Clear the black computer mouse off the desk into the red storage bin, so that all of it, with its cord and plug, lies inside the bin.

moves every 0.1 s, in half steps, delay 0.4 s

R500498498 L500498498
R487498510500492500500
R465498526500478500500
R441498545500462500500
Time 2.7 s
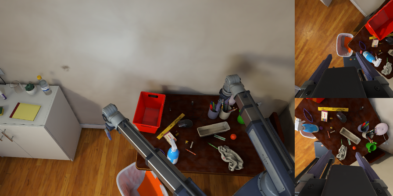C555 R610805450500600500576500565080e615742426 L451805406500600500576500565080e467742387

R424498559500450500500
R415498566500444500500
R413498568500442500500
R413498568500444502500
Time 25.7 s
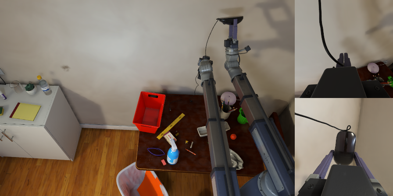C555 R612690512493415552493448415065e620743454 L589767525515538591596515478002e579743441

R526496501500504500500 L482344484571486506500
R512496501 L473350479571486508500
R498496500 L457358475572486510500
R470496499500496500500 L434376467565484509500
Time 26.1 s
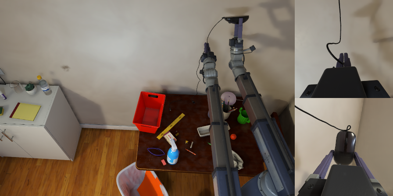C555 R620690513495415552490448415065e625743455 L586736524503489599597526500002e582743437

R441496499498492500500 L409396460557482507500
R413496494498486502500 L390426456543482507500
R396496492500484500500 L380452457531482506500
R382496489502482500500 L377474460519484504500
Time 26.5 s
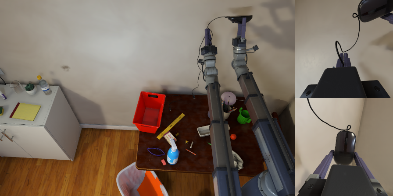C555 R622690514496415553489448415065e625743456 L579708520496443582594526522002e579743444

R378496490500482500500 L375486462508484501500
R374496490500482500500 L375492462502484500500
R372496489500482500500 L373496462502484500500
R372496489500482500500 L375498462500484500500
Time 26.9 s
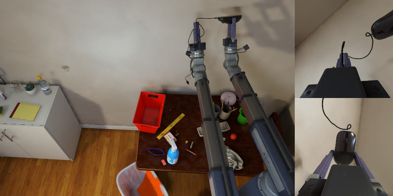C555 R603690514491415552498448415065e610743456 L557695512490423563589521540002e561743447

R372496489500482498500 L375498464500484500500
R372496489502482498500 L375496462500484500500
R376496488502484498500 L379496464502486500500
R394498488500488500500 L398496468502488500500
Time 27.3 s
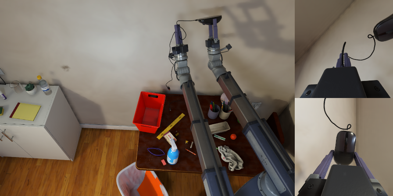C555 R577690513485415551510448415065e591743456 L530694505484422560584521550002e542743442

R418498489500490500500 L421498475500490500500
R455496493 L456498483500492500500
hold
hold
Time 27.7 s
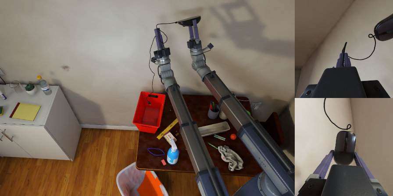C555 R550690511478415548519448417065e572743458 L505694498478422558578521559002e523743437

hold
hold
hold
hold
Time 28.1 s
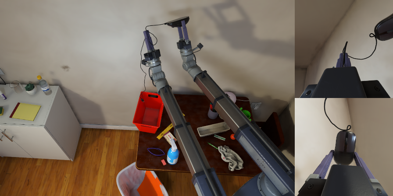C555 R542690511477415548522448418065e567743458 L497694496475422557575521562002e519743436

R503496494
hold
hold
hold
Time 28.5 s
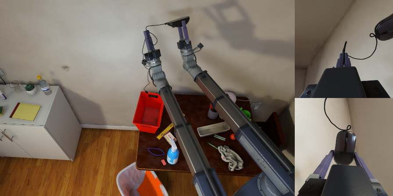C555 R542690511477415548522448418065e568743458 L497694496475422557575521562002e519743436

hold
hold
hold
hold
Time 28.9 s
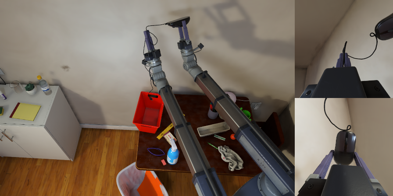C555 R542690511477415548522448418065e568743458 L497694496475422557575521562002e520743436

hold
hold
hold
hold
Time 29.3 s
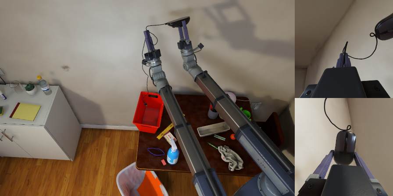C555 R542690511477415548522448418065e568743458 L497694496475422557575521562002e520743436

hold
hold
hold
hold
